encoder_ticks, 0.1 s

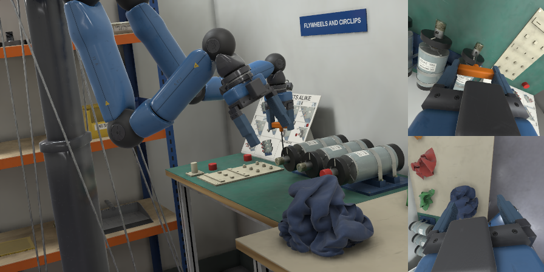R joints 12 6 125 0 -105 33, 505 -306 330, 43 -9 -90, -65 -72 -24, 94. L joints 30 20 86 1 -105 -156, 493 447 203, 1 -1 -100, -80 60 -1, 75. Torso joints 823. Camera 595 -1547 562, -19 97 -18, 98 17 -11
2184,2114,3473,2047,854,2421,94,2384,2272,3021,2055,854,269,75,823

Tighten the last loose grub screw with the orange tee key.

2186,2113,3475,2048,853,2421,94,2383,2270,3031,2055,848,312,65,823
